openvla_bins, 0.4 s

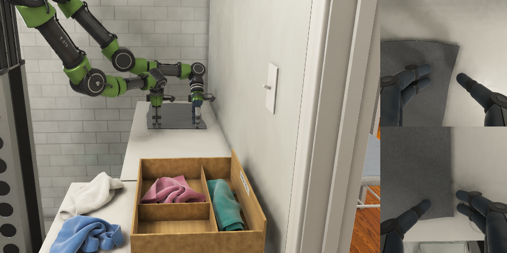R -154 -21 1817, -2 93 37, 7 37 -93, 38, tips 0 -28 146, 12 27 147, -12 27 146. L 31 -18 1827, -2 95 32, 7 32 -94, 39, tips 0 29 145, 12 -28 146, -12 -27 146. Base. Camera 602, 1 -95 -32

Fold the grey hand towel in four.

127 129 129 128 128 128 77 128 128 128 128 128 128 128 128 128 128 128 128 128 128 128 79 128 128 128 128 128 128 128 128 128 128 128 128
